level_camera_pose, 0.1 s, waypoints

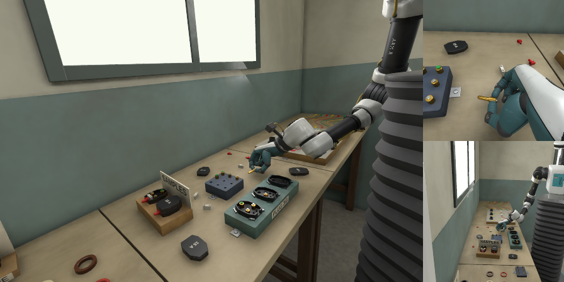R 129 354 694, -47 87 -18, -37 0 93, 1, tips 18 34 106, 19 56 108, 6 43 67, -10 41 60, -21 40 55. Base. Camera 375, -3 30 95, 100 9 0
R532589424453587482463500593001t500500500i500500500m500500500r500500500l500500500 B500500500

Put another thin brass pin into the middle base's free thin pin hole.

R532584422459589479454499589001t500502499i500498499r500499500
